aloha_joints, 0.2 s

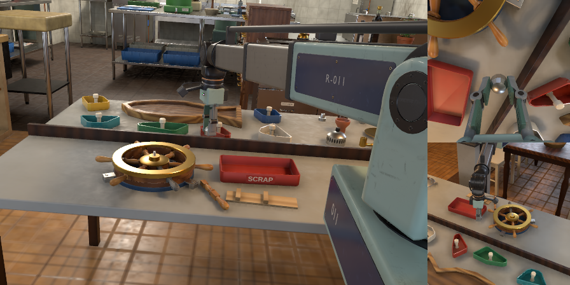R joints 68 84 193 202 0 -84 -94, 363 -788 93, 0 1 -100, 43 -90 -1, 30. Torso joints 666. Base. Camera 288 393 500, 5 -93 -36, -100 -7 7
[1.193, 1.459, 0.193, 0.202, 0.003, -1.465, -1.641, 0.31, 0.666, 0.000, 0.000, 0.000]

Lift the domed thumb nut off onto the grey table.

[1.207, 1.399, 0.199, 0.209, 0.002, -1.405, -1.587, 0.16, 0.666, 0.000, 0.000, 0.000]
